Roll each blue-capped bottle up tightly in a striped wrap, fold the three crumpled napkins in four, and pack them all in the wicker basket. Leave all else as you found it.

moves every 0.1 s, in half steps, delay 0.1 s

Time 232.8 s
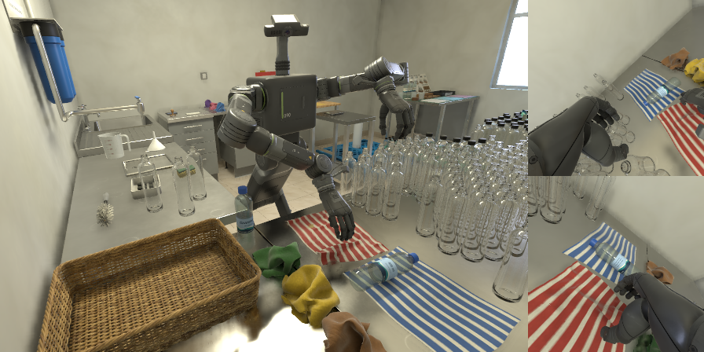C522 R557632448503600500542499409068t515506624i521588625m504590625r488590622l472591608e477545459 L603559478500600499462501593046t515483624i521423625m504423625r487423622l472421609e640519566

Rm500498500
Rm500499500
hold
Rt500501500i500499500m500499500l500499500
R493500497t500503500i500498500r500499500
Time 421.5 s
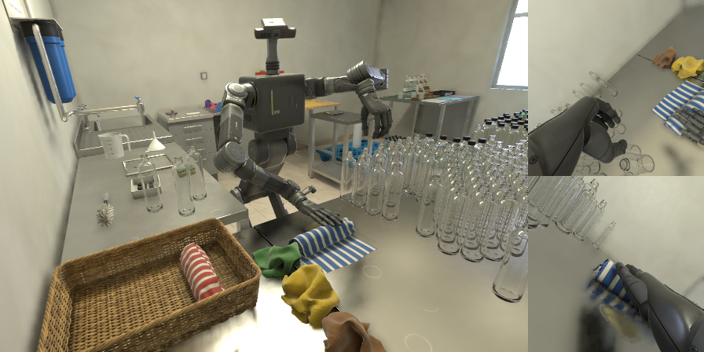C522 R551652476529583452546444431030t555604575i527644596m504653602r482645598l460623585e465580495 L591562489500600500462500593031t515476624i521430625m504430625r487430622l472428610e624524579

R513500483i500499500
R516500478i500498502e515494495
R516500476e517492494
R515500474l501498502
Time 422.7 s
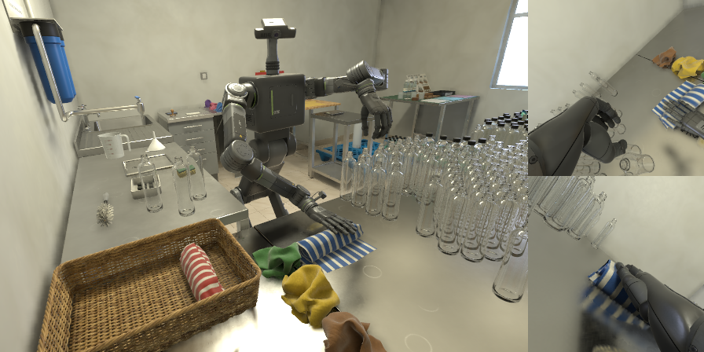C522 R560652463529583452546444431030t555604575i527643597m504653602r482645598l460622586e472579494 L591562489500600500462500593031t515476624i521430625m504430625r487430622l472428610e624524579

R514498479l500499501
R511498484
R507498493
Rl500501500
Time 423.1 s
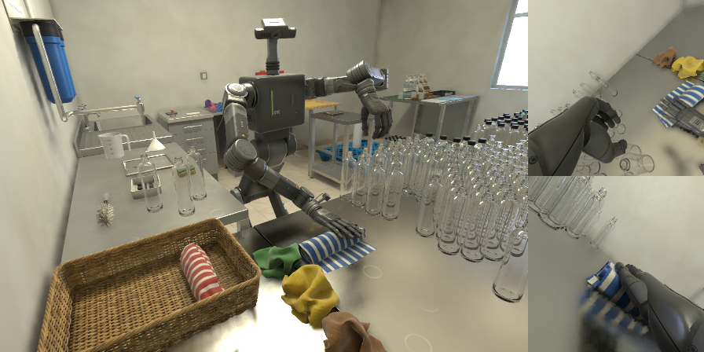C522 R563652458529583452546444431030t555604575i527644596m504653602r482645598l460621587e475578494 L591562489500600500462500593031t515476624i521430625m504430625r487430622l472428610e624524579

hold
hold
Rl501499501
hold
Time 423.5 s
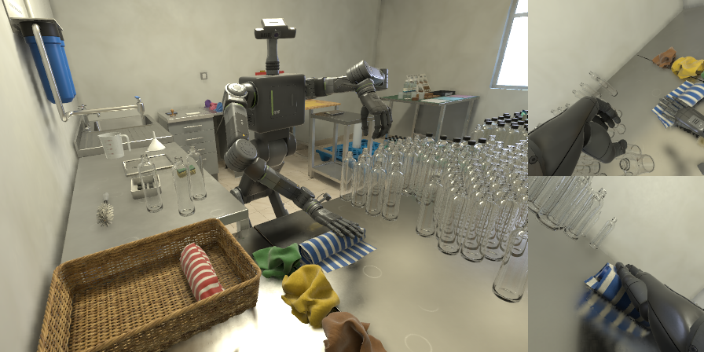C522 R563652458529583452546444431030t555604575i527644596m504653602r482645598l460624585e475578494 L591562489500600500463500593031t515476624i521430625m504430625r487430622l472428610e624524579

hold
R498504502l500499501
Rl500498501
R498502502l500499500
R499494504l500499500
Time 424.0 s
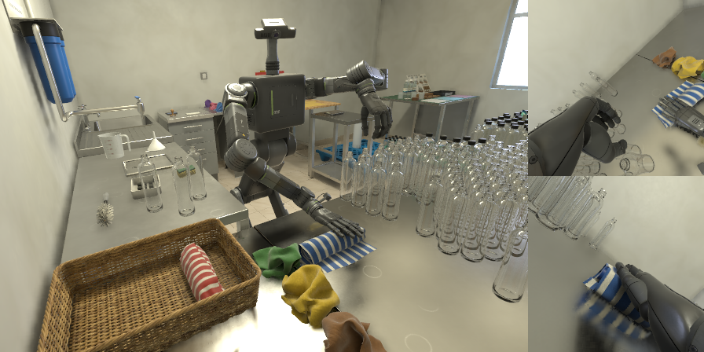C522 R563651458528583451546444432030t555604575i527644596m504653602r482645598l460622587e475578494 L591562489500600500462500593031t515476624i521430625m504430625r487430622l472428610e624524579

R495486507l500499499
R493480514l500502495
R487478519l499504494
R485484526l500502496
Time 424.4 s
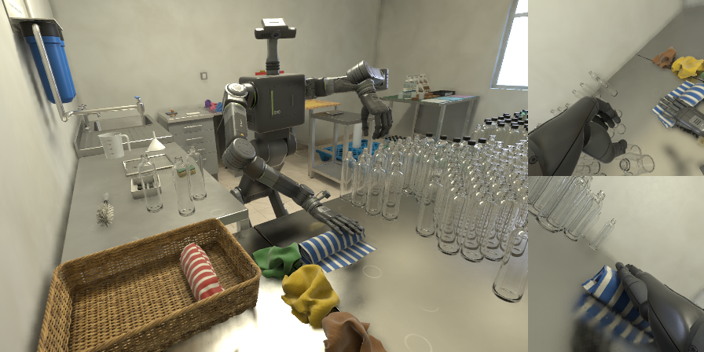C522 R562649459529583452547444431030t555604575i527644596m504653602r482645598l461621587e473577493 L591562489500600500463500593031t515476624i521430625m504430625r487430622l472428610e624524579

R483492528l500501500e489496496
R481498528
R483502526
R486504523
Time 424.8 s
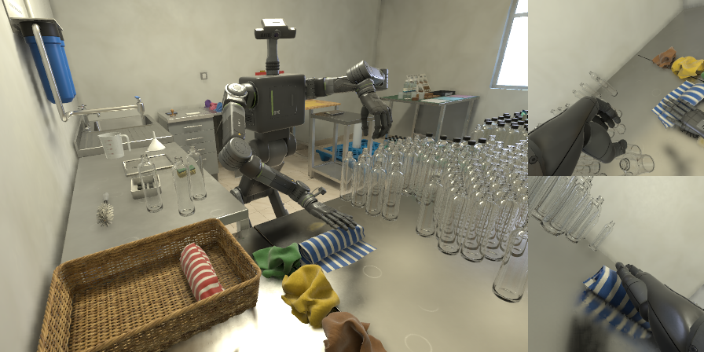C522 R559648464529583452546444431030t555604575i527644596m504653602r482645598l460623585e470576492 L591562489500600500462500593031t515476624i521430625m504430625r487430622l472428610e624524579

R489504518
hold
hold
R500498500
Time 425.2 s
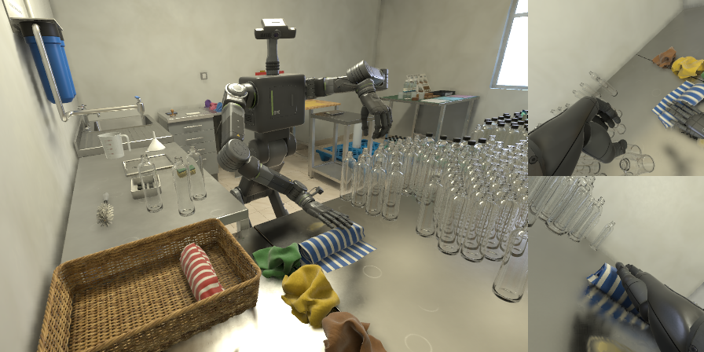C522 R557649467529583452546444431030t555604575i527644596m504653602r482645598l460623585e468577493 L591562489500600500462500593031t515476624i521430625m504430625r487430622l472428610e624524579

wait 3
R500506502
R500516502
R498518502
R500512502
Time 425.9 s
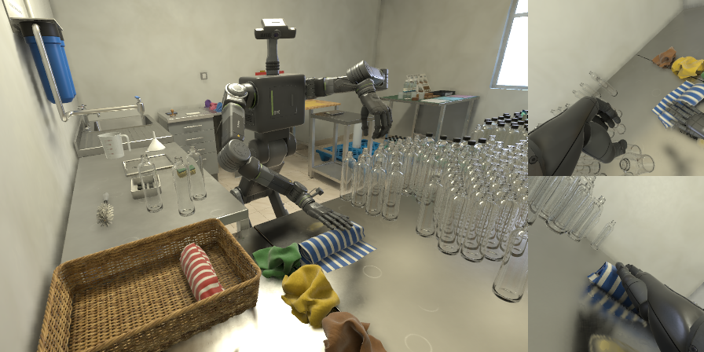C522 R557651467529583452546444431030t555604575i527644596m504653602r482645598l460623585e469578493 L591562489500600500463500593031t515476624i521430625m504430625r487430622l472428610e624524579

R503504495
R508502488l500499501
R513500481i500499501l500499501
R516500478l500498502e518494498
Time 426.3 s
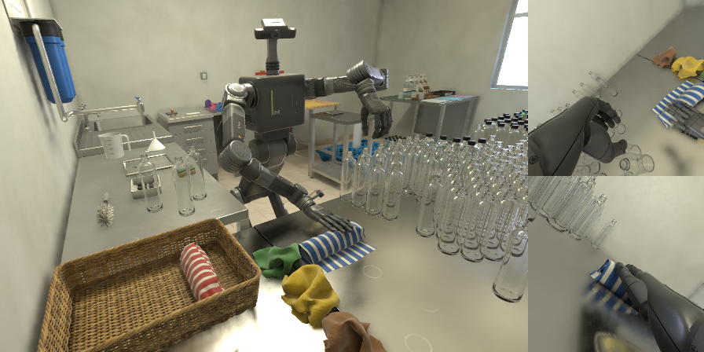C522 R558652466529583452546444431030t555604575i527644596m504653602r482645598l460624584e470579494 L591562489500600500463500593031t515476624i521430625m504430625r487430622l472428610e624524579

R516498476e520492496
R516498476l500497503
R516498476
R516498476l500497503
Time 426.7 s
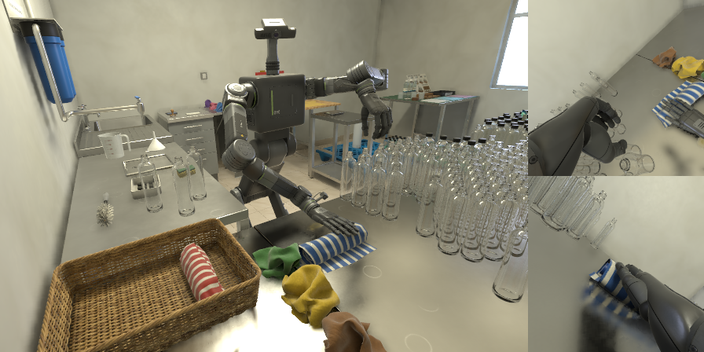C522 R561652461529583452546444431030t555604575i526643597m504653602r482645598l460624584e473578494 L591562489500600500462500593031t515476624i521430625m504430625r487430622l472428610e624524579

R516498476
R516498476
R516498476
R518498476
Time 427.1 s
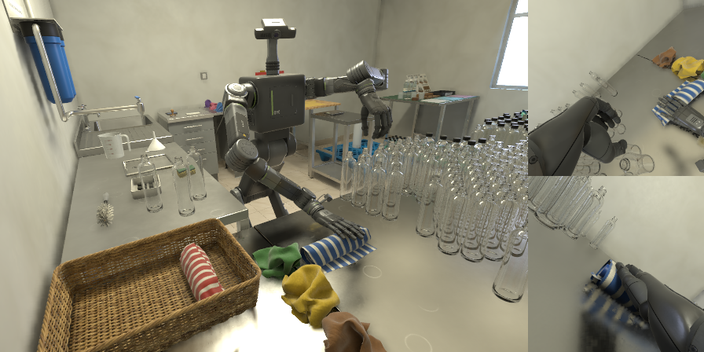C522 R564652456529583452546444431030t555604575i526643597m504653602r482645598l460622586e476578494 L591562489500600500463500593031t515476624i521430625m504430625r487430622l472428610e624524579

R518498476l501500501
R516496476l501500500
R512496479l501500500e520494500
R511498484
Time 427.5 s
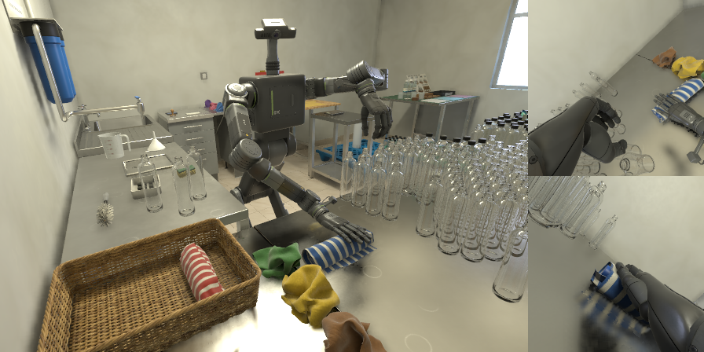C522 R568652451529583452546444431030t555604575i526643597m504653602r482645598l460622586e479578495 L591562489500600500462500593031t515476624i521430625m504430625r487430622l472428610e624524579

R506498491l500501499
R502498498l499501499
hold
hold
R498488502
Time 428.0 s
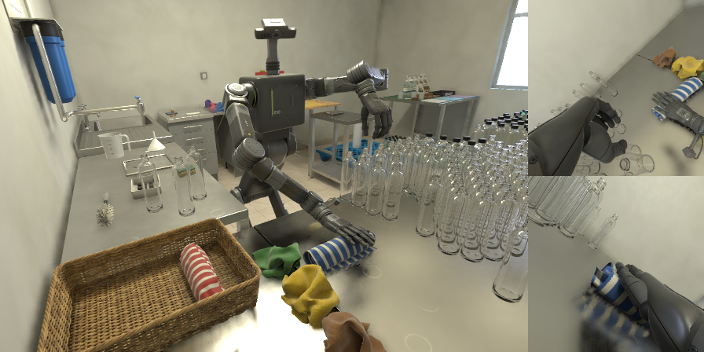C522 R569652448529583452546444431030t555604575i526643597m504653602r482645598l460622585e482578495 L591562489500600500463500593031t515476624i521430625m504430625r487430622l472428610e624524579

R499480504
R494474509
R489478516
R484484524
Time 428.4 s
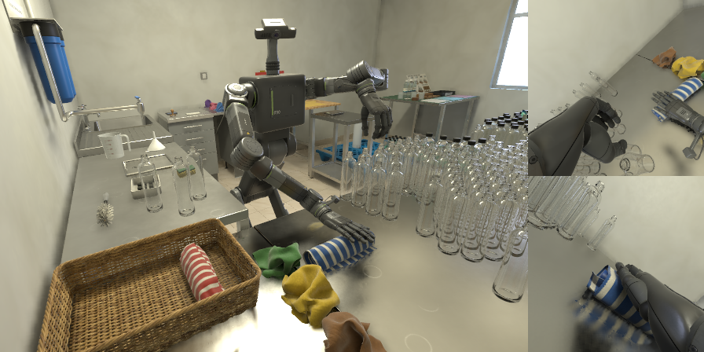C522 R569650449529583452546444431030t555604575i526643597m504653602r482645598l460622585e480576493 L591562489500600500462500593031t515476624i521430625m504430625r487430622l472428610e624524579

R483490526
R482496530
R481500528
R485504526e492500500
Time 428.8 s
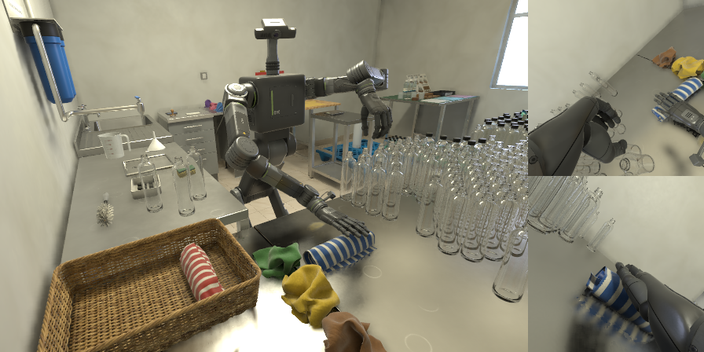C522 R566648454529583452546444431030t555604575i526643597m504653602r482645598l460622585e476576492 L591562489500600500463500593031t515476624i521430625m504430625r487430622l472428610e624524579

R488506521
R492502512
hold
hold
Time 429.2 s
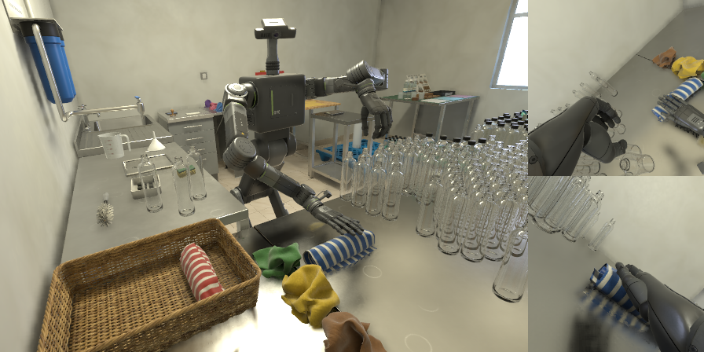C522 R563649458529583452546444431030t555604575i526643597m504653602r482645598l460622585e474576493 L591562489500600500462500593031t515476624i521430625m504430625r487430622l472428610e624524579

hold
R500508502
R499516504
R499518504
R500510502
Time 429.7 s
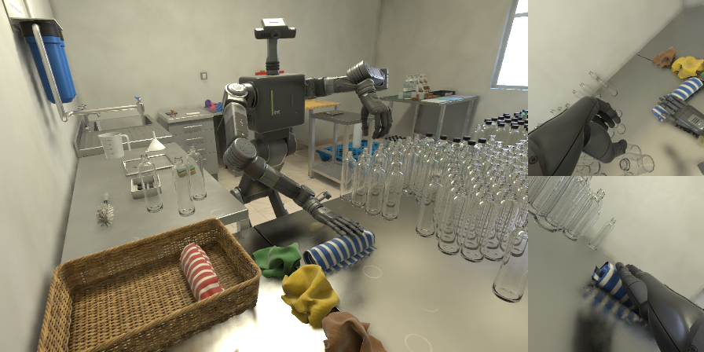C522 R563651458529583452546444431030t555604575i526643597m504653602r482645598l460622585e474577493 L591562489500600500462500593031t515476624i521430625m504430625r487430622l472428610e624524579

R505506497
R508502490
R511502484
R514500479l501498503
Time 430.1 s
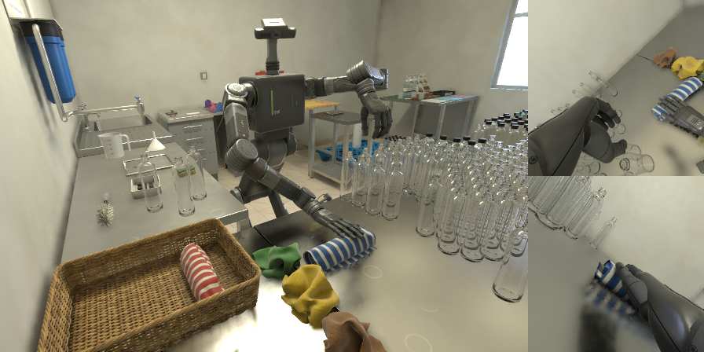C522 R564652457529583452546444431030t555604575i526644596m504653602r482645598l459624583e476578494 L591562489500600500462500593031t515476624i521430625m504430625r487430622l472428610e624524579

R516500476
R516500478l501497504
R514500479e523496502
R514500479l501497504
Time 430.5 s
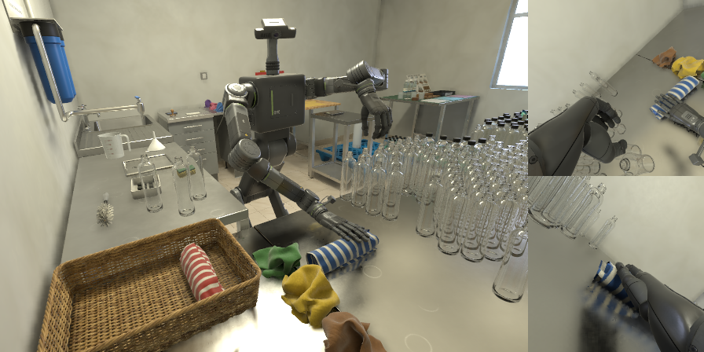C522 R567652452529583452546444431030t555604575i526644597m504653602r482645598l460624584e479578495 L591562489500600500462500593031t515476624i521430625m504430625r487430622l472428610e624524579

R516498478l501497504
R516498478l501497504
R516500476l501497503
R516502478l501498502
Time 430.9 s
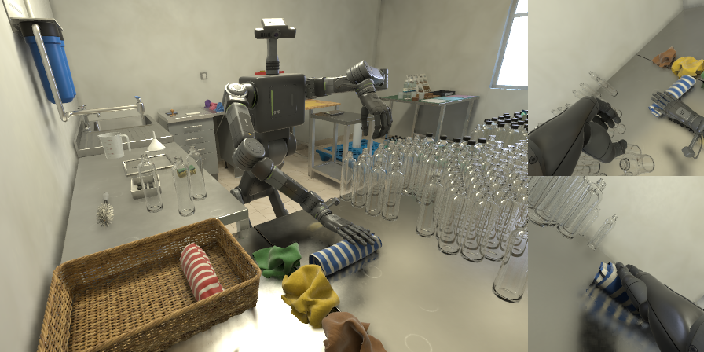C522 R570652447529583451546444432030t555604575i526643597m504653602r482645598l460624585e483578495 L591562489500600500463500593031t515476624i521430625m504430625r487430622l472428610e624524579

R514502479l501499501
R514504481l501498501
R514506479
R516506478l500498501
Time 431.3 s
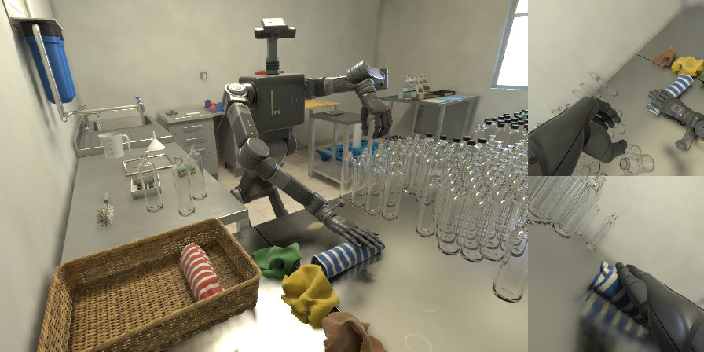C522 R573651442528582451547444432030t555604575i526643597m504653602r482645598l461622586e487578496 L591562489500600500462500593031t515476624i521430625m504430625r487430622l472428610e624524579

R513506483l500499499
R510506488l500501497
R505506495l500502496
Rl499503495
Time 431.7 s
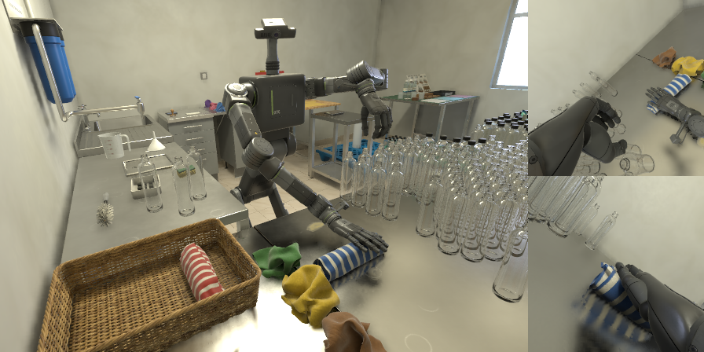C522 R576651438528583451547444432030t555604575i526643597m504653602r482645598l460622587e491578498 L591562489500600500462500593031t515476624i521430625m504430625r487430622l472428610e624524579

R499504504l499503494
Rl499503493
Rl499503493
hold
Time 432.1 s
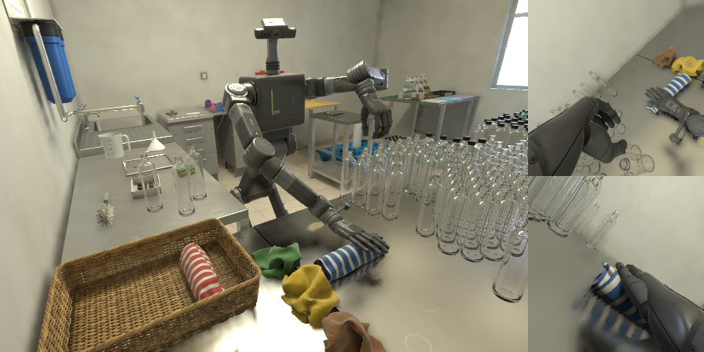C522 R576652438528583452547444431030t555604575i526643597m504653602r482645598l459626582e491579498 L591562489500600500463500593031t515476624i521430625m504430625r487430622l472428610e624524579

Rl501497504
Rl501496507
R498492502
R498482502l500499502
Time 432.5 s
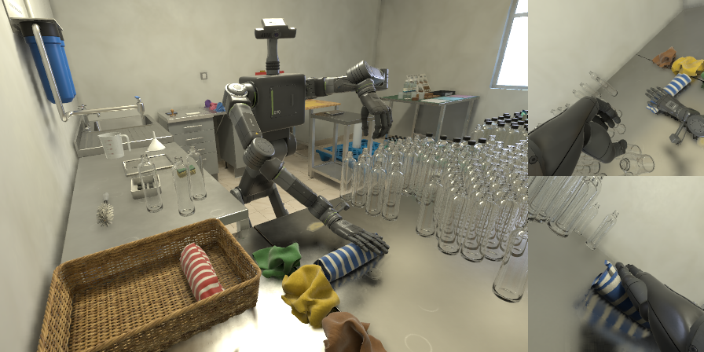C522 R576652438529583452546444431030t555604575i526644597m504653602r482645598l460624582e491579498 L591562489500600500462500593031t515476624i521430625m504430625r487430622l472428610e624524579

R495476507l500500501e488482482
R489476516l500500501
R485482526
R479488529
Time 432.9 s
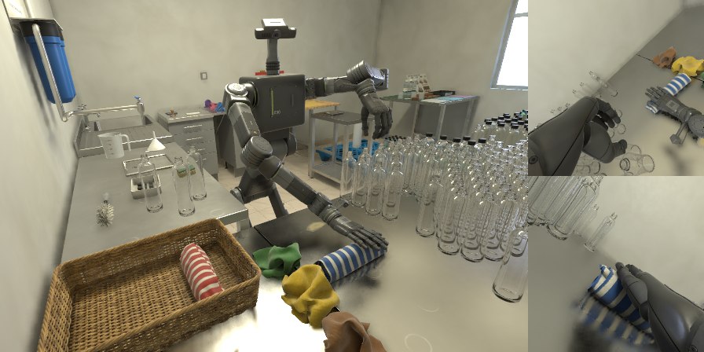C522 R575649439529583452546444431030t555604575i526643597m504653602r482645598l460624584e488576495 L591562489500600500462500593031t515476624i521430625m504430625r487430622l472428610e624524579

R480494531
R480500533
R484504530
R485504526
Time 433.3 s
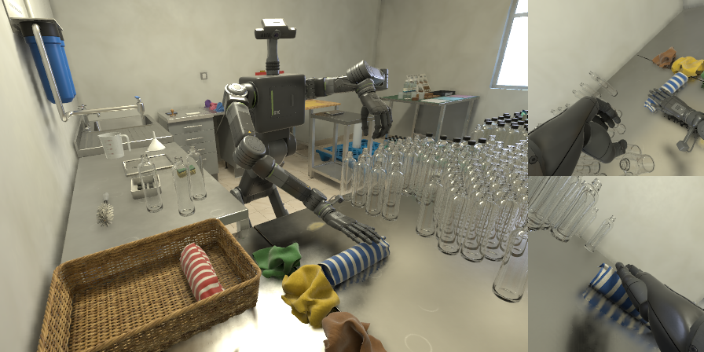C522 R571648445529583452546444431030t555604575i526643597m504653602r482645598l460623585e482575493 L591562489500600500463500593031t515476624i521430625m504430625r487430622l472428610e624524579

R491502514
R495500507
hold
hold
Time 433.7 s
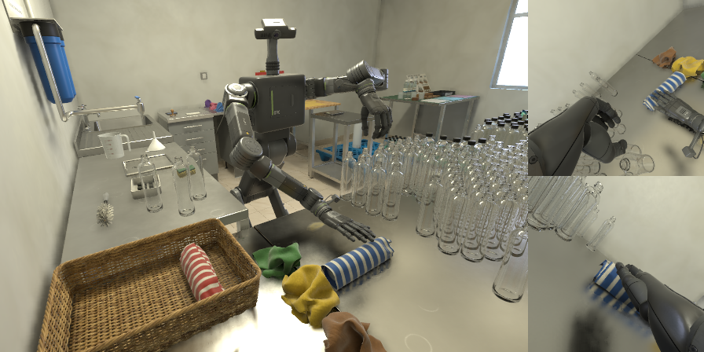C522 R569649448529583452546444431030t555604575i526643597m504653602r482645598l460623585e480576493 L591562489500600500462500593031t515476624i521430625m504430625r487430622l472428610e624524579

hold
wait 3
R498498502
R497498507 B502500500
R494498511e500496498 B505499500
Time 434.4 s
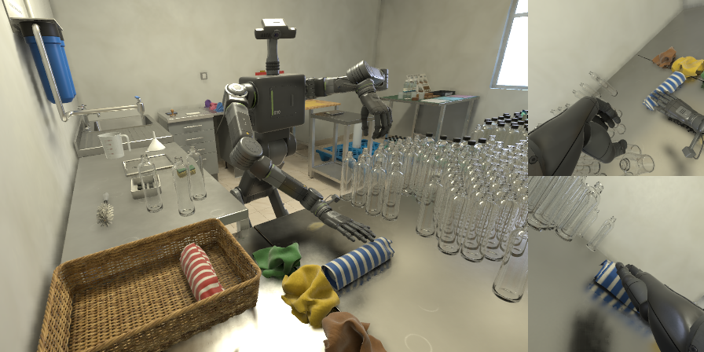C522 R569649448529583452546444431030t555604575i526643597m504653602r482645598l460623585e480576493 L591562489500600500463500593031t515476624i521430625m504430625r487430622l472428610e624524579

R493498516 B507499500
R491498516 B509498500
R490498520 B511498500
R489498525 B513497500
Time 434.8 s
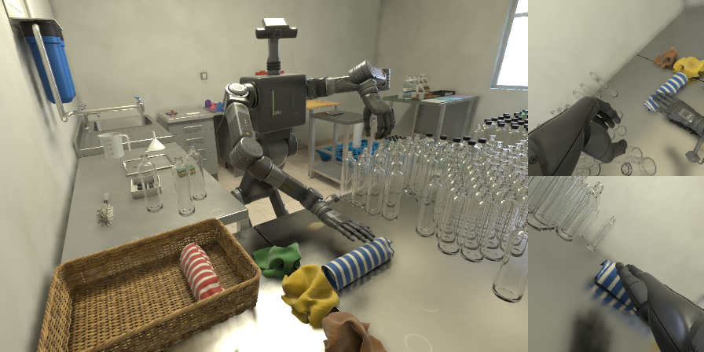C522 R569649449529583452546444431030t555604575i526643597m504653602r482645598l460623585e480576491 L592562486500600500462500593031t515476624i521430625m504430625r487430622l472428610e625524576

R486498529 B515498500
R486498531 B515498500
R486498531 B515497500
R486498531e491500498 B516497500
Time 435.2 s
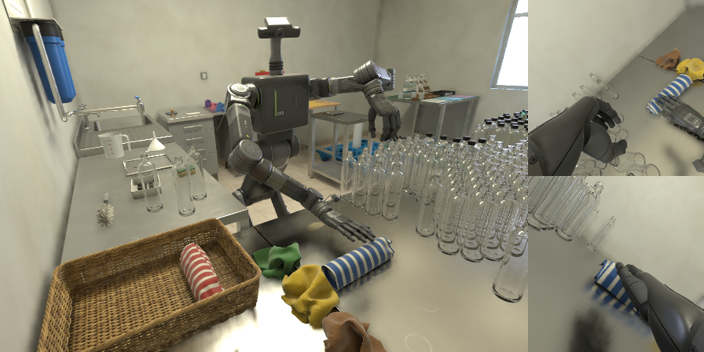C522 R569649448529583452546444431030t555604575i526643597m504653602r482645598l460623585e480577485 L595562480500600500463500593031t515476624i521430625m504430625r487430622l472428610e628524571

R484496532 B516497500
R488498529 B515497500
R488498529 B513497500
R487498527 B512498500
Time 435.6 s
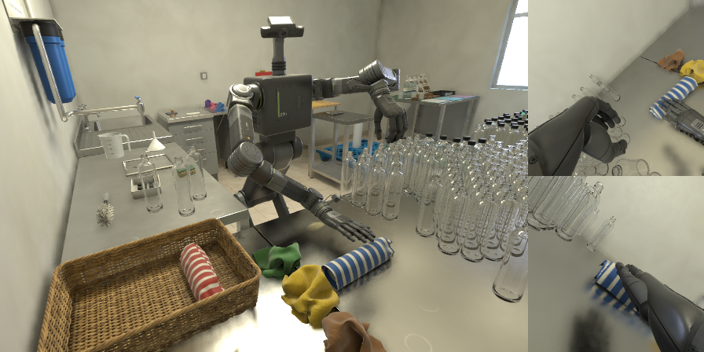C522 R569649448529583452546444431030t555604575i526643597m504653602r482645598l460623585e480577479 L597562474500600500462500593031t515476624i521430625m504430625r487430622l472428610e631524565

R488498523 B511498500
R494498520 B509499500
R495498513 B507499500
R496498511
